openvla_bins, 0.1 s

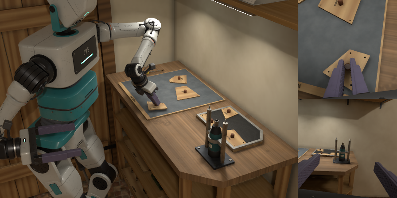R -244 131 1171, 95 -12 30, 32 51 -80, 128. L 36 14 1780, 41 55 73, 68 34 -64, 14. Camera 925, -3 -87 -49

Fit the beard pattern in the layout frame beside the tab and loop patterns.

128 128 128 128 128 128 255 131 120 123 128 133 132 0
